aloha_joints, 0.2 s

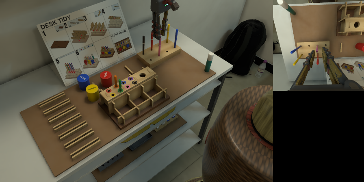R joints 33 31 29 75 0 45 -11, 582 -355 962, 0 1 -100, 37 93 0, 28. Torso joints 309. Base. Camera 182 521 1604, 35 -58 -74, -86 -51 -1
[0.573, 0.542, 0.506, 1.310, 0.006, 0.783, -0.199, 0.21, 0.309, 0.000, 0.000, 0.000]

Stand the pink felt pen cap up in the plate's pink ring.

[0.580, 0.548, 0.504, 1.302, -0.004, 0.782, -0.199, 0.21, 0.309, 0.000, 0.000, 0.000]
